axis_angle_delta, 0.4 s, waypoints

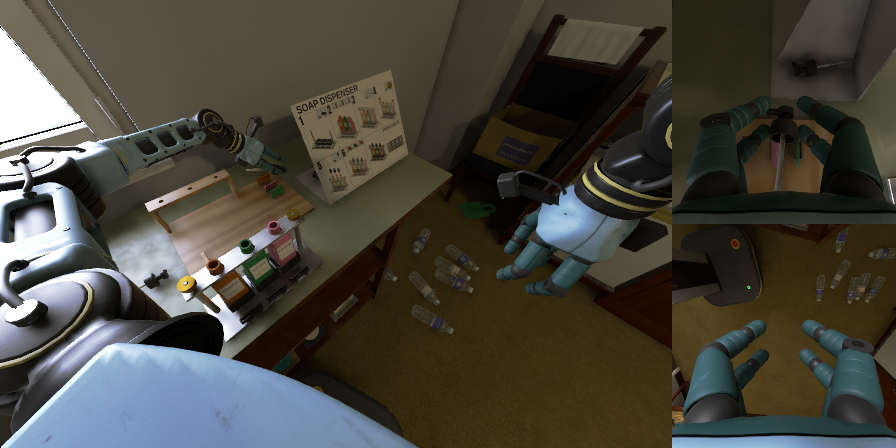R 387 -135 240, 0 -1 -100, 99 -17 0, 36, tips 19 -26 131, 19 26 131, -19 26 131, -19 -26 131. L 585 468 99, 59 -34 -73, -37 -92 12, 26, tips 19 21 131, 19 -21 131, -19 -23 132, -19 23 132. Base. Camera 122 35 532, 57 28 -77, 44 -90 0

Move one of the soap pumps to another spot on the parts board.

right position: 0.0 0.0 0.0; rotation: 0.38 -0.91 0.17 0.1; gripper: 3.6; index: 0.0 0.0 0.0; middle: 0.0 -0.1 -0.1; ring: 0.0 0.0 0.0
left position: -9.9 2.6 3.4; rotation: 0.02 -0.26 0.97 15.4; gripper: 2.6; thumb: 0.0 0.0 0.0; index: 0.0 0.0 0.0; middle: 0.0 0.6 -0.2; ring: 0.0 -0.6 -0.2
base: 0.0 0.0 0.0
